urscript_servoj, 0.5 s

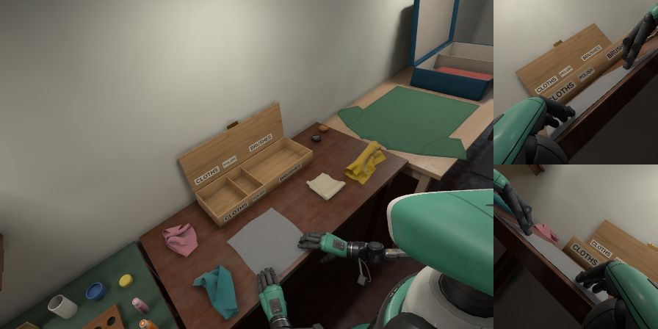R joints -11 39 -30 121 -45 -14 68, 418 -77 775, 58 30 -76, 67 36 65, 96, tips 15 -10 124, 21 104 125, 4 104 125, -13 104 122, -28 103 103. L joints 52 66 -101 121 -65 -44 124, 422 120 773, 57 -31 -76, -68 35 -65, 96, tips 15 11 123, 21 -106 124, 4 -107 125, -13 -106 122, -28 -103 103. Torso joints 237. Base. Camera 97 329 1692, 65 -40 -65, -62 -77 -15
servoj([-0.1998, 0.6768, -0.5257, 2.1099, -0.7934, -0.2484, 1.1845]) # right
rq_move(0) # right
set_thumb([0.015, -0.010, 0.124]) # right
set_index([0.021, 0.104, 0.125]) # right
set_middle([0.004, 0.104, 0.125]) # right
set_ring([-0.013, 0.104, 0.122]) # right
set_little([-0.028, 0.103, 0.103]) # right
servoj([0.9011, 1.1555, -1.7703, 2.1040, -1.1353, -0.7694, 2.1562]) # left
rq_move(0) # left
set_thumb([0.015, 0.011, 0.123]) # left
set_index([0.021, -0.106, 0.124]) # left
set_middle([0.004, -0.107, 0.125]) # left
set_ring([-0.013, -0.106, 0.122]) # left
set_little([-0.028, -0.103, 0.103]) # left
set_torso([0.237])
set_base([0.000, 0.000, 0.0000])

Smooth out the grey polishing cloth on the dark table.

servoj([-0.3539, 0.6719, -0.4019, 2.1566, -0.8536, -0.1691, 1.2115]) # right
rq_move(1) # right
set_thumb([0.015, -0.009, 0.124]) # right
set_index([0.021, 0.103, 0.125]) # right
set_middle([0.004, 0.103, 0.125]) # right
set_ring([-0.013, 0.103, 0.122]) # right
set_little([-0.028, 0.102, 0.104]) # right
servoj([0.8600, 1.1246, -1.7814, 2.1482, -1.1157, -0.8358, 2.0799]) # left
set_thumb([0.016, 0.010, 0.123]) # left
set_index([0.021, -0.105, 0.125]) # left
set_middle([0.004, -0.103, 0.126]) # left
set_base([0.000, 0.000, 0.0001])
